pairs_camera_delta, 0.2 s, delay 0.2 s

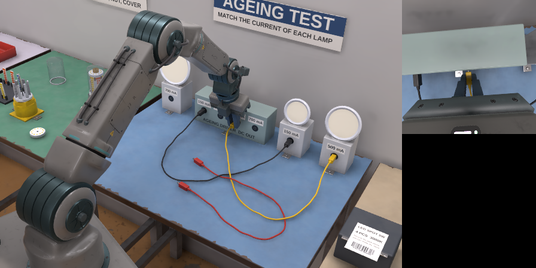R 100 -34 1469, 18 63 75, 84 31 -45, 12. Base. Camera 843, 2 -83 -55

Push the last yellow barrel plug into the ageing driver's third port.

position x=+8 y=-8 z=+10 rotation rx=+0.4 ry=+0.2 rz=-0.2 grip=-12 | base forward=+0 left=+0 turn_left=+0.0
